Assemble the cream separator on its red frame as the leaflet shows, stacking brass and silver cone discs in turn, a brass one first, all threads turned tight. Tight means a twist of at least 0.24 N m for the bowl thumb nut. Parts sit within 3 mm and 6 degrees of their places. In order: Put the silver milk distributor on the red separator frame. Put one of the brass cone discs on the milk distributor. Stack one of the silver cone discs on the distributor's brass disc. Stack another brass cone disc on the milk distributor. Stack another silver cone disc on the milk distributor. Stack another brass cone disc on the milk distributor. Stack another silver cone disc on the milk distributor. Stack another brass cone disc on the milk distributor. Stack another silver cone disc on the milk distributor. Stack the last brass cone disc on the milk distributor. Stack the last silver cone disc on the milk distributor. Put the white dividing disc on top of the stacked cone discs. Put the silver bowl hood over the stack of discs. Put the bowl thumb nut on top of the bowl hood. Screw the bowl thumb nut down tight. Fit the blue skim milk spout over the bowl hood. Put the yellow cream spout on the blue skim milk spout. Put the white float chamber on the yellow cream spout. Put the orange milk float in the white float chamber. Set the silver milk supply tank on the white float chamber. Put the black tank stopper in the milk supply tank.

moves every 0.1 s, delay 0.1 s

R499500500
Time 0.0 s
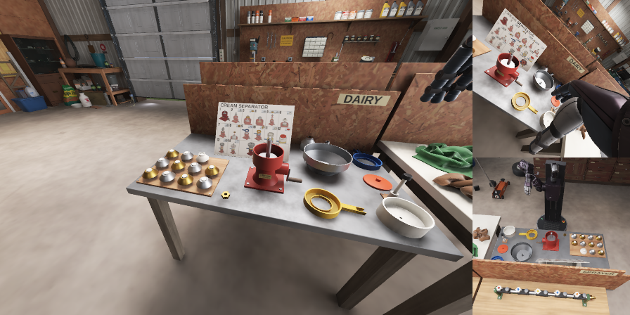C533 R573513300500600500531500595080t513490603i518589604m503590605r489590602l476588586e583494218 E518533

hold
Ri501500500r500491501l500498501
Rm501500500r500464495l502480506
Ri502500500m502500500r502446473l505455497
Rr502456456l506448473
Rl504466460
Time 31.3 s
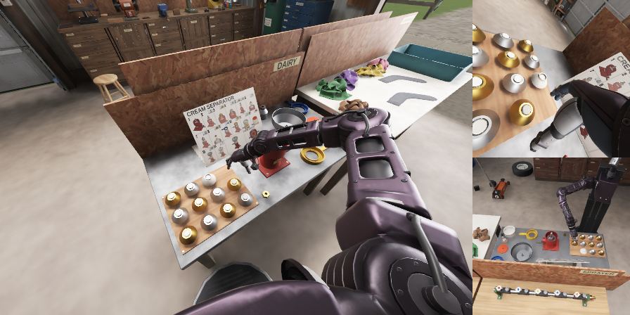C550 R502644347507600498405508531080t512492604i520586605m506586605r491534555l482533550e570561316 E482550

R488532490500490499500
R495523495500493499500
R498511498500496500500
hold
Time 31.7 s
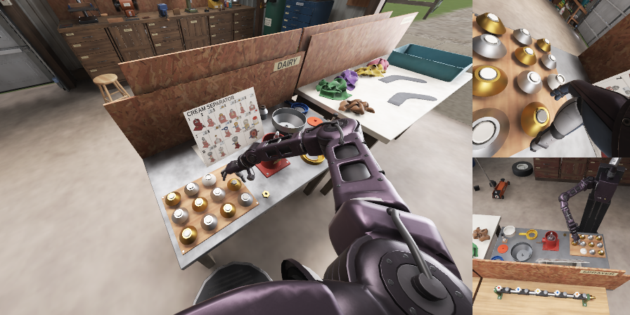C550 R499654344509600498403509521080t512492604i520586605m506586605r491534555l482533550e565567317 E482550

hold
hold
R500509500
R500518501
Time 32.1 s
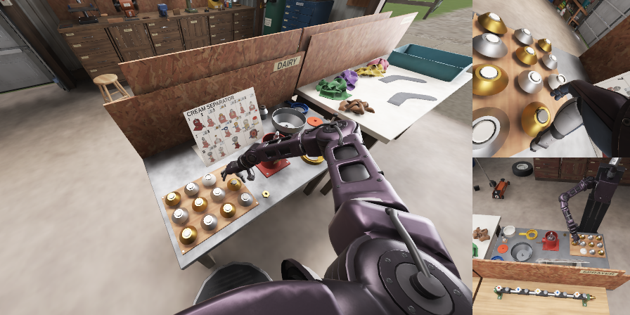C550 R499655344508600498402509520080t512492604i520586605m506586605r491534555l482533550e565568317 E482550

R500523500
R500521499
R500517499
R499512499
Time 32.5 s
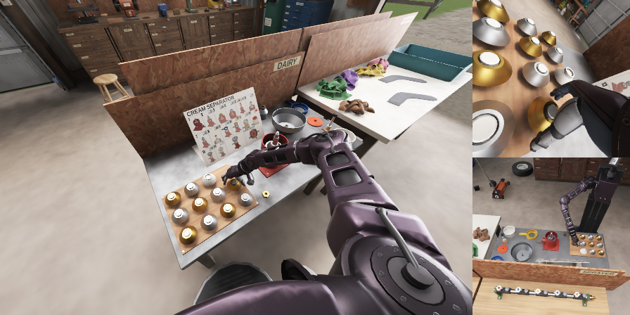C550 R500664344508600498402509520080t512492604i520586605m506586605r491534555l482533550e562575316 E482550

R499506499
hold
hold
Rt500507501i500494501m500493501
Rt500514500i500487500m500487500
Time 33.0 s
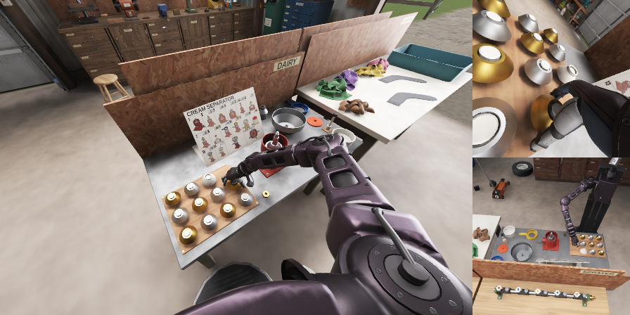C550 R499666345508600498402508520080t512492604i520586605m506586605r491534555l482533550e561578316 E482550

Rt500513500i500488500
Rt500510500i500490500m500488500
R500500499t500501500i500501500m500502500
Rt501506501i500499501m500503500r500500499l501500499
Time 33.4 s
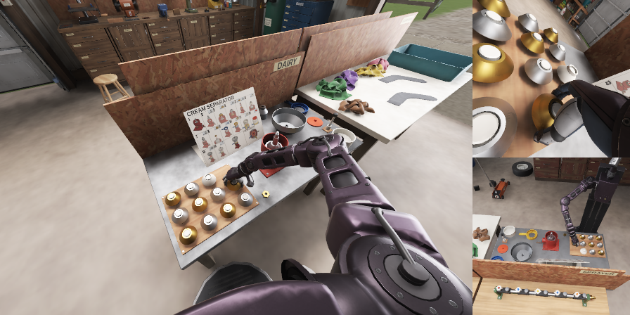C550 R499666345508600498402508520060t512502604i520576605m506572605r491534555l482533550e561578316 E482550

Rt501511501i499496501m500502500r500500497l501500498
Rm500499500
Rt501511500i499492500m500494500l501500498
Rr500500498l501500498
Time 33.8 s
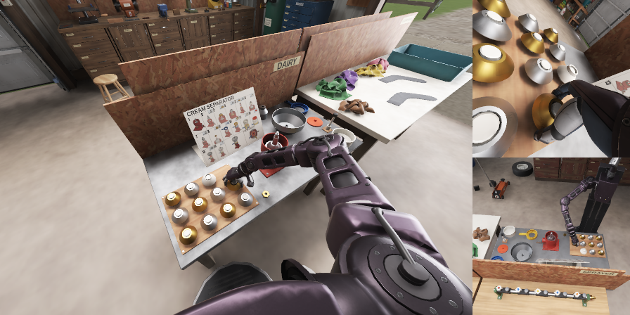C550 R499666345508600498402508520059t512504605i520578606m506574605r491534553l482533548e561578316 E482550

Rt501511500i500491500r500500498
Rr500500498l500500498
hold
R499498499t501512500m500499500r500500498l500500498
R499491499
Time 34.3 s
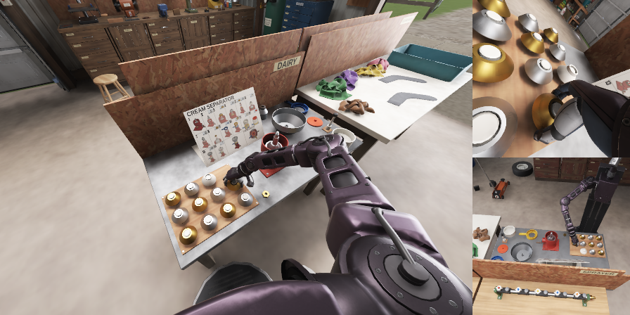C550 R499666345508600498402509520057t513504605i520576605m506571605r492533551l482533545e561578316 E482550

R500483500
R500479500i499493501r500501498l500501499e505481504
R500476499500502500500
R503466502500505500500
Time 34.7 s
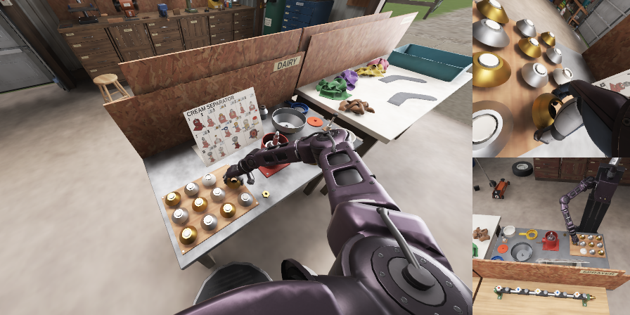C550 R500661345508600498402509520057t513504605i520576605m506571605r492533549l482533544e563573317 E482550

R509458506500507500500
R516454511500508500500
R522454516500509499500
R526456521499510499500e522475491
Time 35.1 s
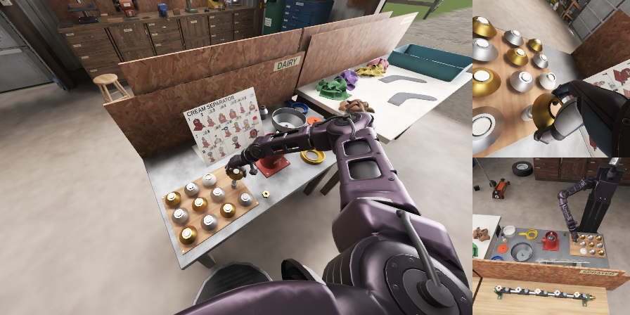C550 R504644348508600498405508529057t513504605i520577605m506571605r492534548l482534543e570561316 E482550

R529460523499510500500
R532464526500510500500
R535467527500510500500
R537470528500509500500
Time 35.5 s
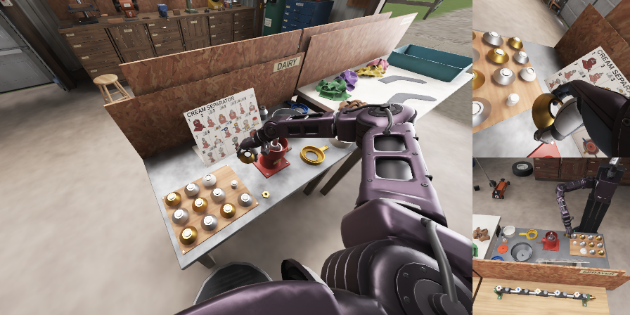C550 R518626360508600496411509545057t513504605i520577605m506571605r492534548l482534543e581553311 E482550

R537473529500509499500
R538476530500510499500
R539479531500510499500
R538486529501509499500e498499501
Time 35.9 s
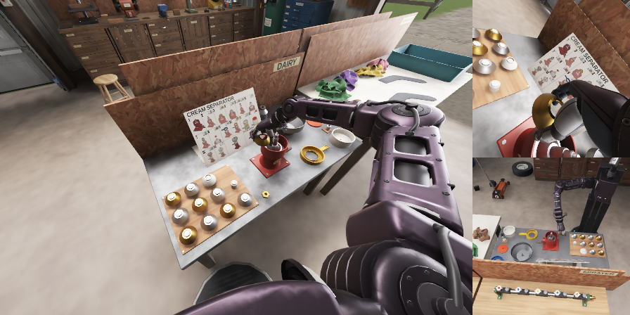C550 R535615373507600495418509557057t513504605i520577605m506571605r492534548l482534543e584551309 E482550

R534494526501508500500e494500505
R525502519500506500500e493504505
R515509511500504499500
R506508504501502499500
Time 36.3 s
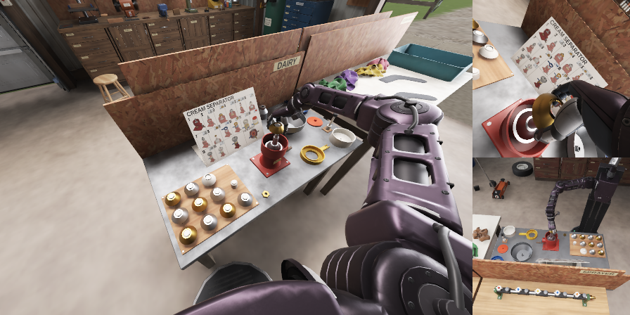C550 R547613382506600494424509565057t513504605i520577605m506571605r492534548l482534543e582551310 E482550

hold
R499499499
hold
hold
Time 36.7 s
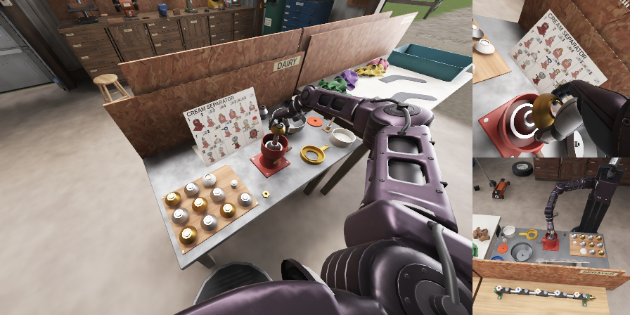C550 R549615384507600494426509566057t513504605i520577605m506571605r492534548l482534543e581553310 E482550

hold
hold
R499508499
R499517499t502511500i498491500r500501499l500501499
R499522499
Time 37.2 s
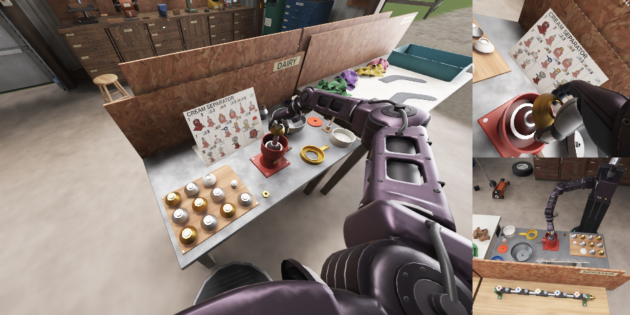C550 R548618384507600494426509566057t513504605i520577605m506571605r492534548l482534543e581553311 E482550

R499524499
R499524499
R499523498
R499519498
